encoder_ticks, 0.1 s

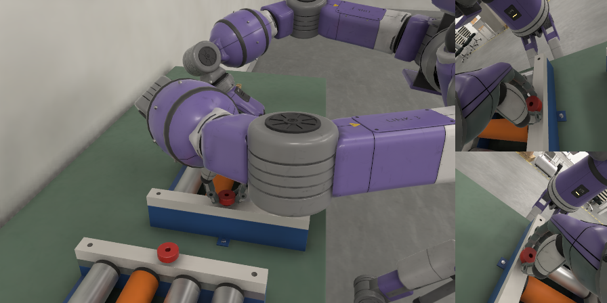R joints 130 24 -112 76 -50 100 47, 475 -121 898, 0 0 -100, -100 -1 0, 26, tips 15 27 124, 24 68 125, 6 68 125, -10 43 56. L joints 121 31 -97 77 127 -96 -110, 477 108 897, 0 -1 -100, 92 40 0, 26, tips 16 -26 124, 24 -68 125, 6 -67 125, -10 -44 55. Torso joints 367. Base. Camera 357 684 1345, 17 -84 -51, -98 -21 1
3525,2321,774,2908,1474,3189,2579,26,15,27,124,24,68,125,6,68,125,-10,43,56,3424,2396,944,2929,3489,960,794,26,16,-26,124,24,-68,125,6,-67,125,-10,-44,55,367,0,0,2048

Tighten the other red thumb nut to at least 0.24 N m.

3531,2397,766,2944,1550,3061,2790,10,17,44,119,23,59,123,6,59,122,-10,42,56,3442,2310,913,2890,3430,837,568,11,15,-47,118,23,-58,123,6,-57,122,-10,-43,56,367,0,0,2048
